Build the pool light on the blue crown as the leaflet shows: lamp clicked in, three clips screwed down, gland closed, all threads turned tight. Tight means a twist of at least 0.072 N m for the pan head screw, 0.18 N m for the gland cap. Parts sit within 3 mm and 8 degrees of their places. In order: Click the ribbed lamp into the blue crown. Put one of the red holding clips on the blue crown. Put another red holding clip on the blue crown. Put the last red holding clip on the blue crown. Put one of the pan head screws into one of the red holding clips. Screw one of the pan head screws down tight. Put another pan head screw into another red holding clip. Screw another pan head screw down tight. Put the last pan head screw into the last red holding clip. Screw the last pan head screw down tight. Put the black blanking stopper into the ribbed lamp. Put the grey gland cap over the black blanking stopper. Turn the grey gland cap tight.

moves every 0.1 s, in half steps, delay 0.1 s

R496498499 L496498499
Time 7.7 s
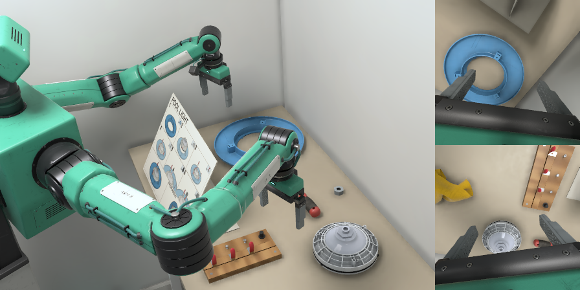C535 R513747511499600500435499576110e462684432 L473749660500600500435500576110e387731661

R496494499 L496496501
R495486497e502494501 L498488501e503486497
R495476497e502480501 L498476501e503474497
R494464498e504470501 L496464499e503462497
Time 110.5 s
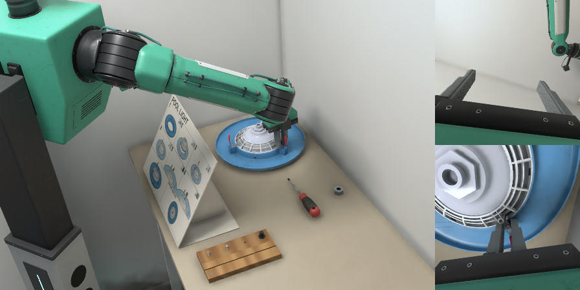C535 R523794648500600500587500549013e513697565 L428699649595473513527596502110e300748597

R495496497500388500500
R495496497500392500500
R495498497500430500500
R498496499500474500500
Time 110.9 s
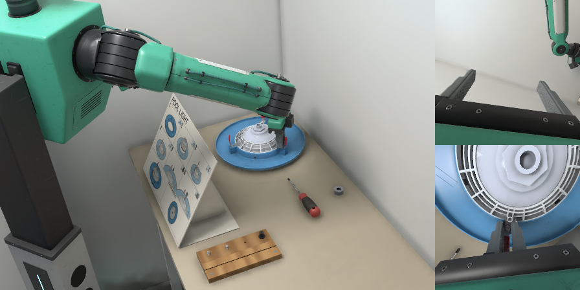C535 R522794648500600500530500595013e514695565 L428699649595473513527596502110e300748597

R498496499500496500500
hold
R497498498500502500494
R497498500500514500500
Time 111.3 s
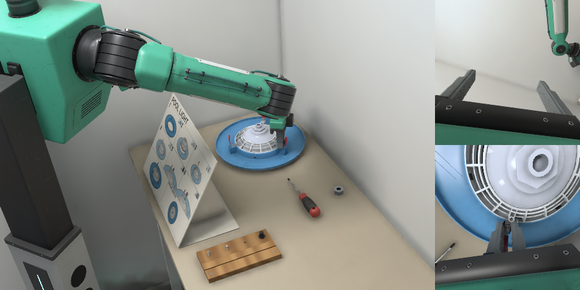C535 R522794648500600500525500597013e514694565 L428699649595473513527596502110e300748597

R497498500500530500500
R499498502500564500500e498504506
R499498502500594500500
R500498503500608500500
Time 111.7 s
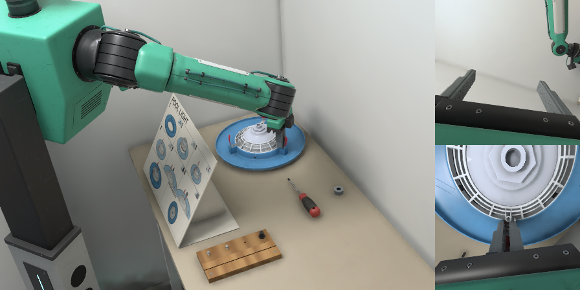C535 R522794648500600500556500583008e514695565 L428699649595473513527596502110e300748597

R500498503501606498500
R500498500501568498500e496506502
R498498499500526500500
hold
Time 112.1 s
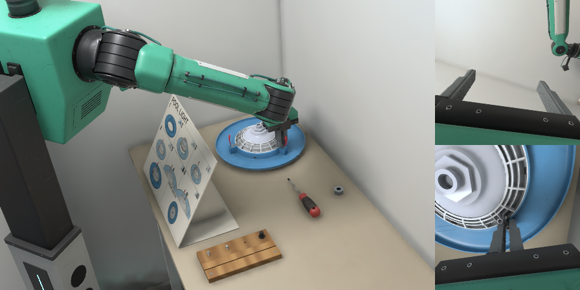C535 R523794648500600500593500537008e513697565 L428699649595473513527596502110e300748597

hold
R496498499500488500505
R496498499500472500500
R496498499500438500500
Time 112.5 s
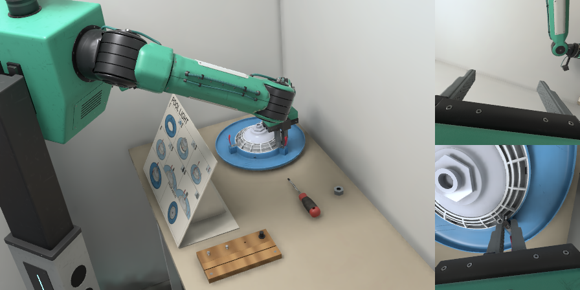C535 R523794648499600500591501542013e513697565 L428699649595473513527596502110e300748597

R497498498500404500500
R495496497500386500500e507486507
R495496497500392500500
R497496498500432500500
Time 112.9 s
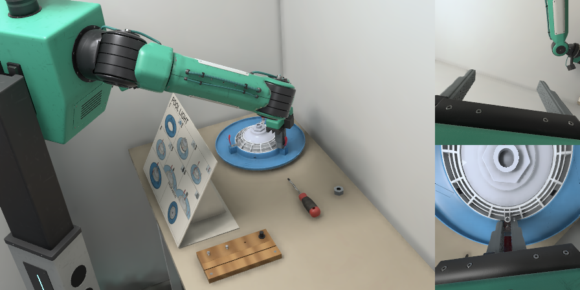C535 R522794648500600500544500590013e514695566 L428699649595473513527596502110e300748597

R497498498500474500500
hold
hold
R498498499500514500495
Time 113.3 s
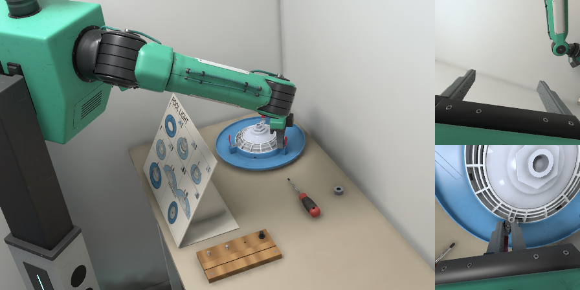C535 R522794648500600500525500597013e514694566 L428699649595473513527596502110e300748597

R497498500500532500500
R499498502500564500500
R499498502501594498500e496508502
R500498503501610498497
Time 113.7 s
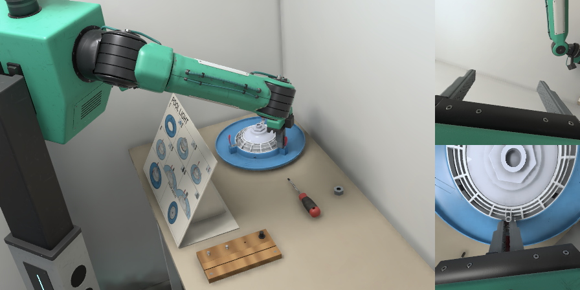C535 R522794648499600500555501583008e514695566 L428699649595473513527596502110e300748597

R500498503501604498500
R500498500500566500500
R498498499500526500500
hold
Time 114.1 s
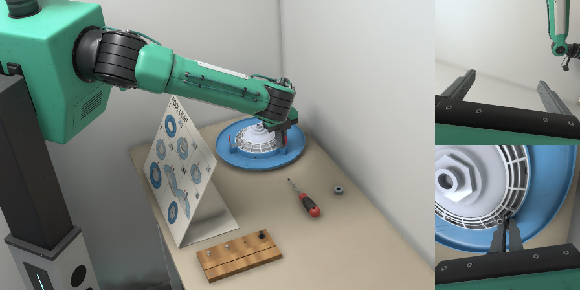C535 R523794648500600500593500538007e513697565 L428699649595473513527596502110e300748597

hold
R497498500500490500506
R496498499500474500500
R496496499500438500500e504488505
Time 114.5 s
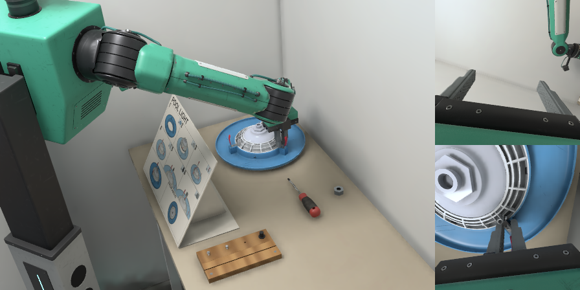C535 R523794648500600500591500542013e513697565 L428699649595473513527596502110e300748597

R497496498500404500500
R495496497500386500500
R495498497500390500500e505488506
R497496498500430500500
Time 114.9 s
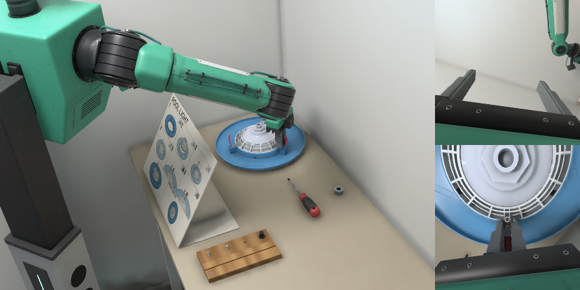C535 R522794648500600500544500590013e514695566 L428699649595473513527596502110e300748597

hold
hold
hold
R498498499500514500495
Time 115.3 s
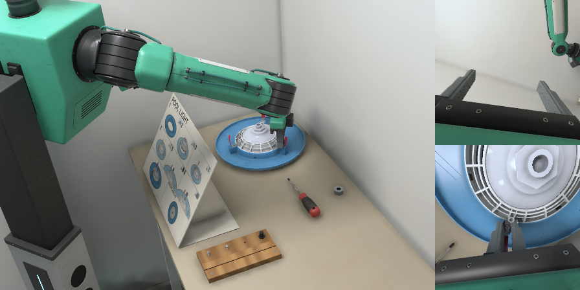C535 R522794648500600500525500597013e515694566 L428699649595473513527596502110e300748597

R498498499500532500500
R499498502500564500500
R499498502500594500500
R499498502501610498500e494510501
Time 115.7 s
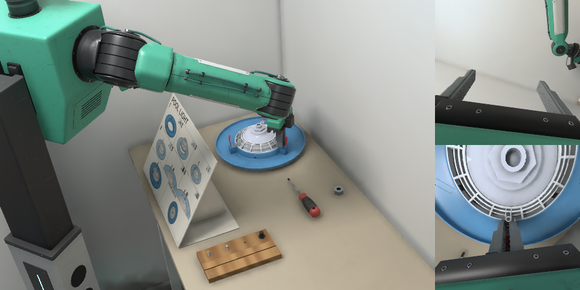C535 R523794648500600500555501584008e514695566 L428699649595473513527596502110e300748597

R499498502501606498497
R497498500500566500506
R497498500500526500500
hold
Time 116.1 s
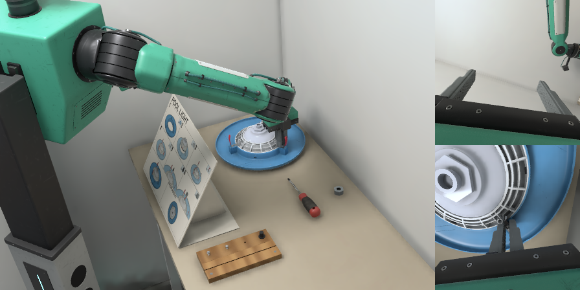C535 R523794648500600500592500538008e513697565 L428699649595473513527596502110e300748597

hold
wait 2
R496498499500490500510
R496498499500474500505
R497496498500438500500
